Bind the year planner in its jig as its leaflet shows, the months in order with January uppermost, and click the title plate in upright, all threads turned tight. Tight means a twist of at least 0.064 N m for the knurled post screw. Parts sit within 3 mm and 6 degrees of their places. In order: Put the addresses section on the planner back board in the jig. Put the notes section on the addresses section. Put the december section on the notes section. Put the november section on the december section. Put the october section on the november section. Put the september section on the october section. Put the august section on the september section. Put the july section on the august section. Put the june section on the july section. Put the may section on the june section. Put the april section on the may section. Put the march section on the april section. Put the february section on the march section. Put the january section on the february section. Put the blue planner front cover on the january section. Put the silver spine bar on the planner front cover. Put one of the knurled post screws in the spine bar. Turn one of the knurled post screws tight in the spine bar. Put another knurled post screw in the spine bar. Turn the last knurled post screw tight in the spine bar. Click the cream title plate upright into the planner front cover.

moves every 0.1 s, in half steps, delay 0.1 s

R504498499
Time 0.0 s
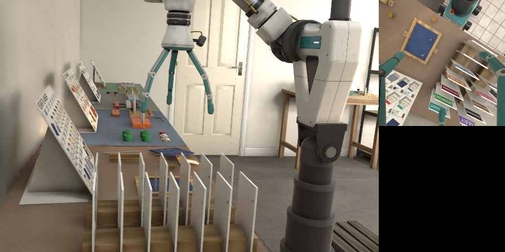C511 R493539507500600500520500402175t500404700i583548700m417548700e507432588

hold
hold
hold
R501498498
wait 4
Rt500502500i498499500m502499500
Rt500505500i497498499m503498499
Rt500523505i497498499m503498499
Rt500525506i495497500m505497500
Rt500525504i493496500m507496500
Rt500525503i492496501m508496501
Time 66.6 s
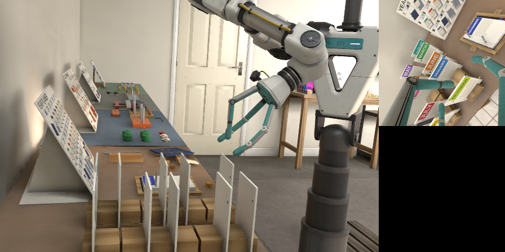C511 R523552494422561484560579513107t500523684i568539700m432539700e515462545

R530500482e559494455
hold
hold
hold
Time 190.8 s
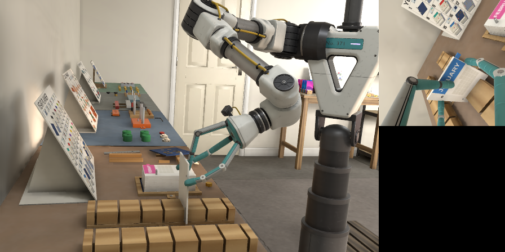C511 R498569483414549483548587510089t500523684i556530702m443531702e509481546

R504398499
R502372499
R502354501e493414540
R501348502500500500500e495410545
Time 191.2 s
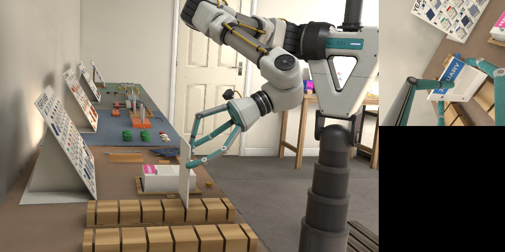C511 R498556482415549482548587510089t500523684i556530702m443531702e508473550

R497358511501500491500e486418563
R488380522505500482500e473436582
R476422537507500469500e459464596
R468464545509500460500
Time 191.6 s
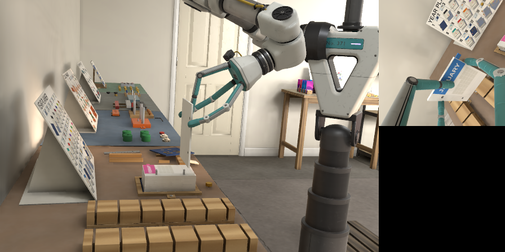C511 R498533484417553483551585511089t500523684i556530702m443531702e506459559

R463494551509500455500
R463510551509500453500
R464516553509500453500
R464518553509502453500
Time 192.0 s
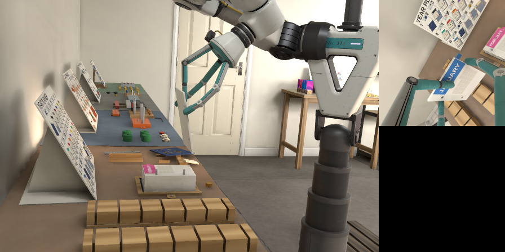C511 R492531492432572486570569515089t500523684i556530702m443531702e497459577

R465520555511502453500
R464522553511500453500
R464524553509500453500
R464528553509500453500
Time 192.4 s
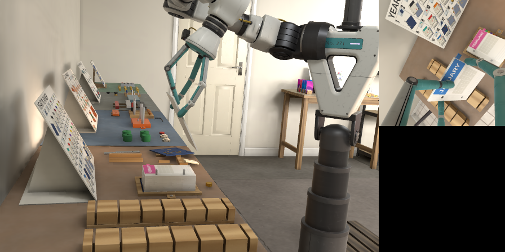C511 R487536501454588491586547518089t500523684i556530702m443531702e491465591

R465532555509500453500
R466538554509500453500
R468546552509500453500
R468554552511500453500e492538536
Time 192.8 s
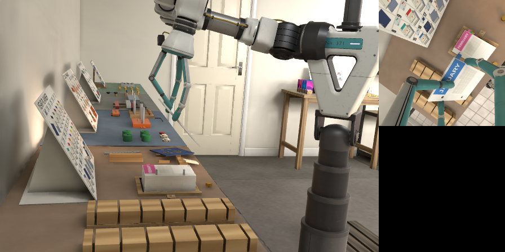C511 R483542511479598496596521520089t500523684i556530702m443531702e488473602

R468562552511500453500e493542525
R470572551511500453500
R472582551509502453500
R473592548509502453500
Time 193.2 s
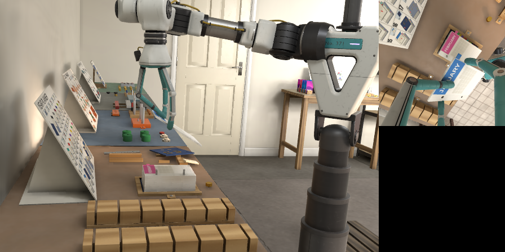C511 R479553520507600502598493521089t500523684i556530702m443531702e487479606

R473598548509500453500
R475602549509500453500
R475604549509500455500
R479604548508500458500
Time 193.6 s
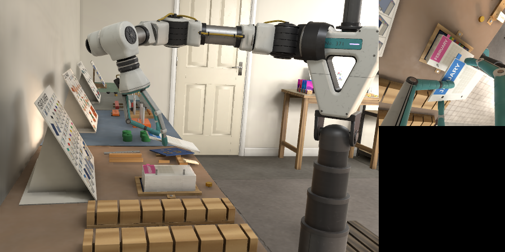C511 R476569528534594507592465519089t500523684i556530702m443531702e486490605

R486592536507500469500
R494576523
R501548510502500493500
hold
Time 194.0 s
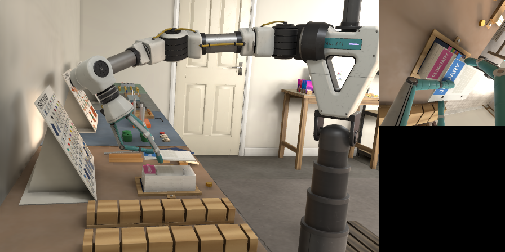C511 R474584534552584511583446517089t500524684i556530702m443531702e487501597

hold
hold
hold
R506504500501500504500
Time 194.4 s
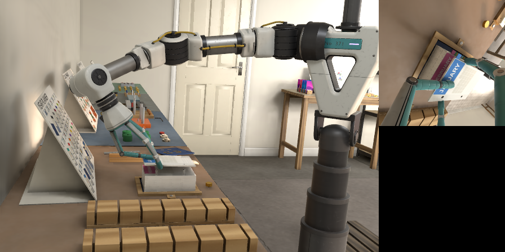C511 R474588535553584511582446517089t500524684i556530702m443531702e488502597

R506512500502500506500
R507516502
R507514502
R505508503
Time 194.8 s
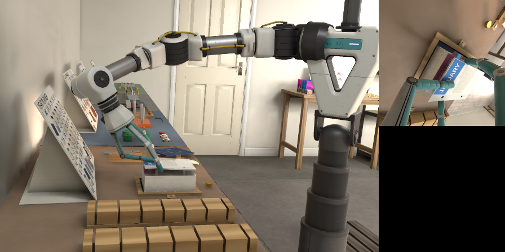C511 R474590535551585512583447517089t500524684i556530702m443531702e488503597

hold
R503500503
R501500502
hold
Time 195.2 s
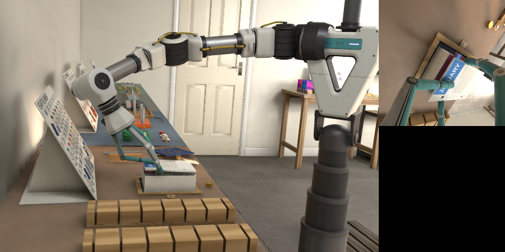C511 R474591535551585512584448517089t500524684i556530702m443531702e488503597

R502498499
R504498499
R506498498
hold
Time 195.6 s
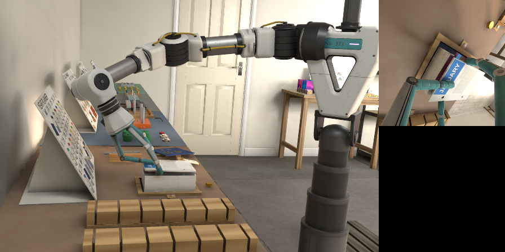C511 R474591535551585512584448517089t500524684i556530702m443531702e488503596

R506498500
hold
R505498503
R505500503
R503502503
hold
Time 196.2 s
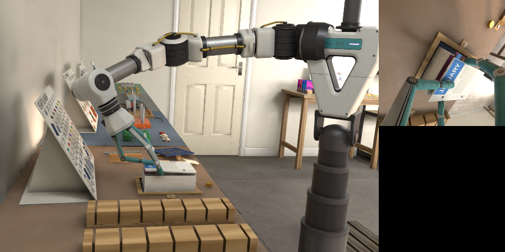C511 R474592535551585512584448517089t500524684i556530702m443531702e488504597

hold
hold
hold
R504502501
R504506501
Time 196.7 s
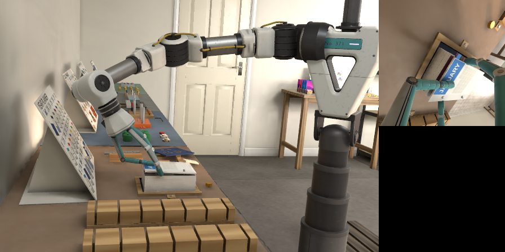C511 R474592535551585512584448517089t500524684i556530702m443531702e488504597

R504506501
hold
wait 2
Ri509505499m492504499
Ri511506498m490506498
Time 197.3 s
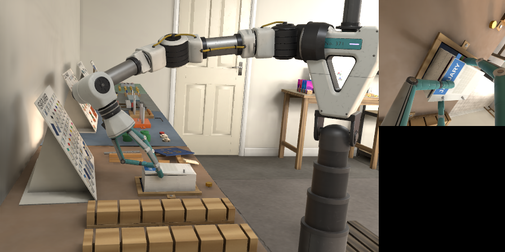C511 R474594535551585512583448517089t500524684i556530702m443531702e488504596

Rm489506498
Ri507505499m493505499
Ri503504500m497503500
Ri501503500m500502500
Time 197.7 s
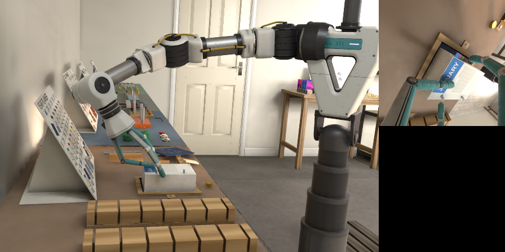C511 R474594535551585512583448517107t500523684i568537700m431538700e488504596

hold
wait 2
R505468522501506504500
R506444546504514505500e491462566
R507444586507526508500
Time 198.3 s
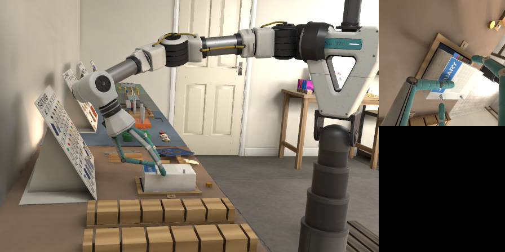C511 R474592536550586512584448515108t500523684i568539700m432539700e488504598

R512464620509538510500
R512484641509544510500
R514492648510548512500
R514494648510548512500
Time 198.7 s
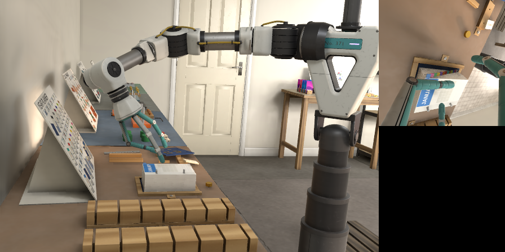C511 R475586555547588505588453495108t500523684i568539700m432539700e487497620

R514494648512548511500
R514494648512548511500
R514494646510548512500
R516494648509548514500
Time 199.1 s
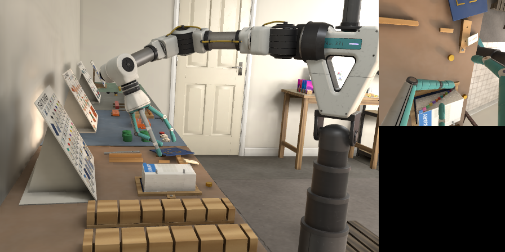C511 R476586579541591498586461467108t500523684i568539700m432539700e495495648

R516494648507546517500e594492636
R516492648508546519500e605496631
R516494648506546521500e614498620
R518494647506546521500e619494608
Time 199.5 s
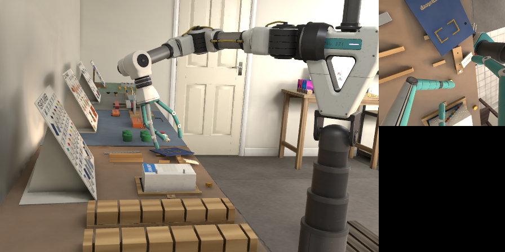C511 R478586604530595492577471443108t500523684i568539700m432539700e511493672

R518496647506546521500e624492598
R517494645506546521500e624492583
R516498641506544521500e622494571
R515510623505538517500e602498552
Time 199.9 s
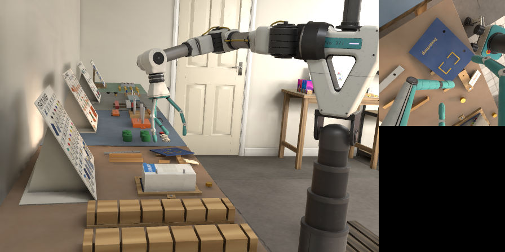C511 R479586628516598489562482424108t500523684i568539700m432539700e532492690

R510522595504530513500
R507522558502518508500
hold
hold
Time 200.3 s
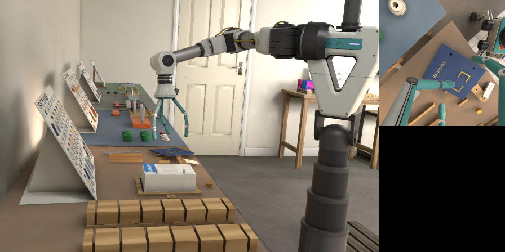C511 R480589643507599489550487414108t500523684i568539700m432539700e548491697

hold
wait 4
R501498496
R498498494
hold
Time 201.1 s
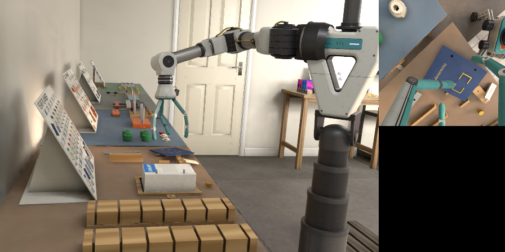C511 R480589644507599490549488414108t500523684i568539700m432539700e548491698

hold
hold
hold
R506522498502500501500
R510544497
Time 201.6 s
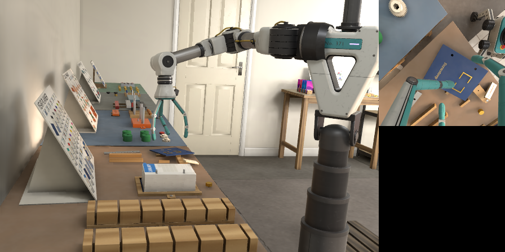C511 R480590644506599490549488414108t500523684i568539700m432539700e548491697

R509558495502500501500e483520493
R507556496502500501500
R505542496
R505528496
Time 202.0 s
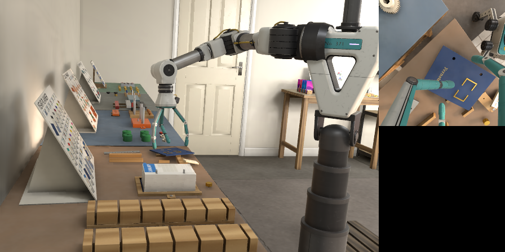C511 R481599643506599491549489414108t500523684i568539700m432539700e546493697

hold
hold
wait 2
Ri491495500m509495500
Ri479488503m521488503
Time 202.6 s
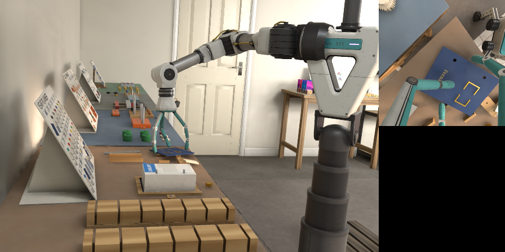C511 R481602643506599491549490414108t500523684i568539700m432539700e545494696

Ri479488502m521488502
Ri478489501m522489501
Ri477490501m523491501
Rm524493501
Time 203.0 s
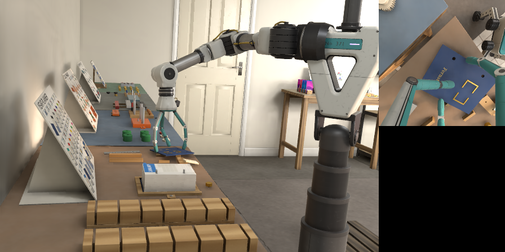C511 R481601643506599491549489414092t500523684i560531701m441531701e545494696

Ri478494501
hold
Rm523494500
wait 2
R501492502
R501480502
R502458499
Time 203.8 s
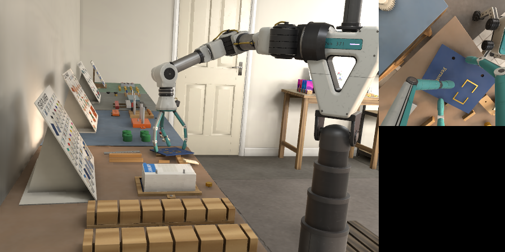C511 R481601643506599491549489414091t500523684i560529702m441530701e546494696

R503436497e509492503
R503422497
R501418498
R501416496
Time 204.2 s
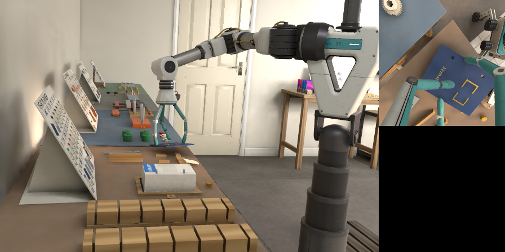C511 R481593643506599491549490414091t500523684i560528702m441529701e548492697

R503416491499492498500e502484501
R505428475499472498500e486490494
R508446458499450498500e466496485
R511468440501430496500e450500480
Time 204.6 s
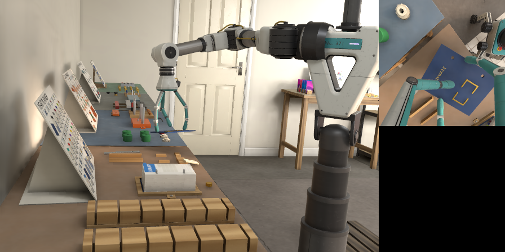C511 R481579642506599491554489416091t500523684i560528702m441529701e549488698

R510484432501420496500e437504471
R511494428501416496500e434504470
R513498427499414496500e433504466
R514498424499414496500e435504466
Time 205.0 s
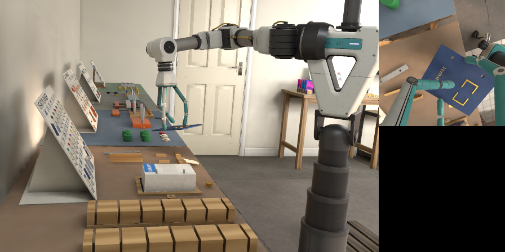C511 R483576632511599495583488446091t500523684i560528702m441529701e541488694

R515498426499414496500e433506460
R513500427497414497500e435506457
R513500427496414495500e436506457
R513498427496414495500e438508456
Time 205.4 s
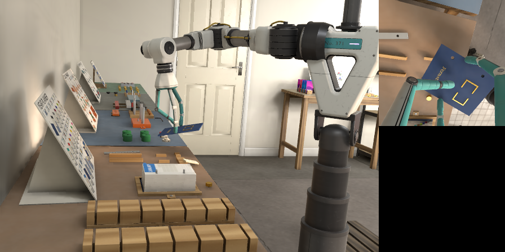C511 R485576620514599501599486493091t500523684i560528702m441529701e530489688

R515498426496414495500
R515498426497414497500
R518498428497414497500
R518498428494414495500
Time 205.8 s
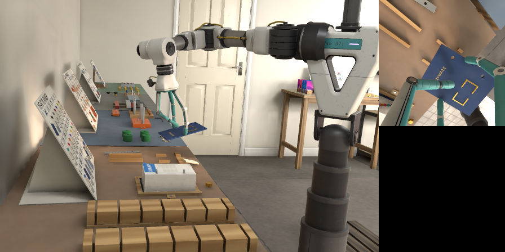C511 R487576608515599507590484541091t500523684i560528702m441529701e520490680

R516498428494414495500
R516500430494416495500
R516500430494416495500
R518498430494414495500
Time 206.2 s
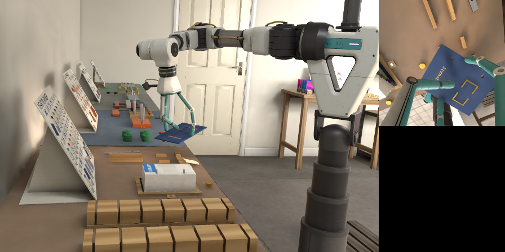C511 R489576597512599511559484579091t500523684i560528702m441529701e511490671

R518498430494414495500
R518498430493414496500
R517498432493414496500
R517498432492414494500
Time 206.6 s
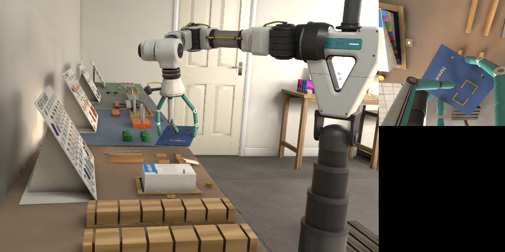C511 R491577585509599513513485598091t500523684i560528702m441529701e503492662

R517498432492414494500
R517498432492414494500
R517498432490414495500
R517498432490414495500e473500447
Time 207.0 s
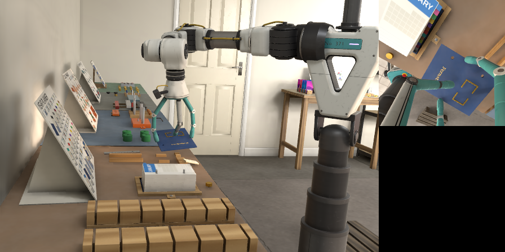C511 R493577574506599513464490593091t500523684i560528702m441529701e497493652

R517498432491416497500
R516498430491416497500
R517498432490414495500
R515498433490414495500
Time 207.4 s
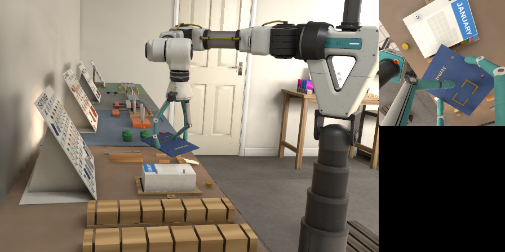C511 R495577562503600510424496565091t500523684i560528702m441529701e493494643

R515498433488414495500
R515500435488414495500
R515502435490416495500
R513512441490426495500
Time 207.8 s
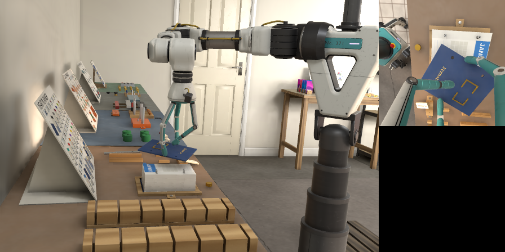C511 R497577550502600505402501520091t500523684i560528702m441529701e490495635

R511522453493440496500
R508522470495462497500
R506512486496480499500
hold
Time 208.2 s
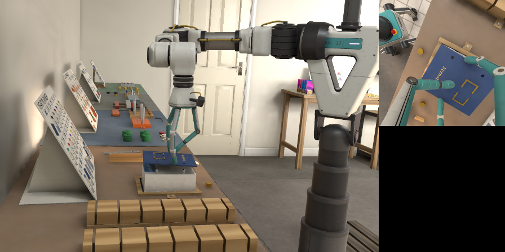C511 R499581542504600502401504483091t500523684i560528702m441529701e489496628

hold
hold
hold
hold
hold
